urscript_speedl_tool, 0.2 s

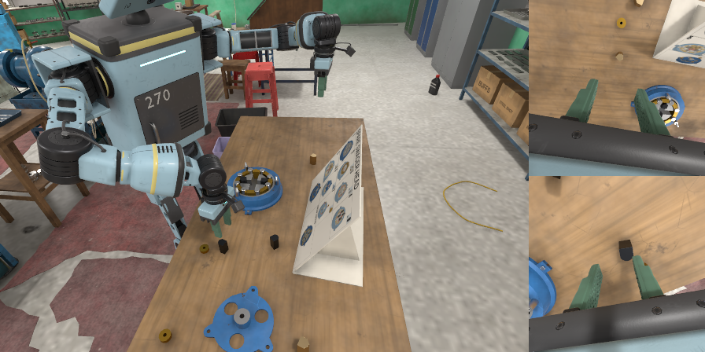R -164 650 593, 0 100 1, -44 1 -90, 42. L 182 426 1027, -1 100 0, -29 0 -96, 50. Base. Camera 745, -4 62 79, 100 6 0

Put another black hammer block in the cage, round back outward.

speedl(in_tool([0.013, 0.050, 0.080, 0.02, -0.01, 0.17]), a=5) # right
rq_move(157) # right
speedl(in_tool([0.000, 0.000, 0.000, 0.00, 0.00, 0.00]), a=5) # left
rq_move(139) # left
set_base([0.000, 0.000, 0.00])
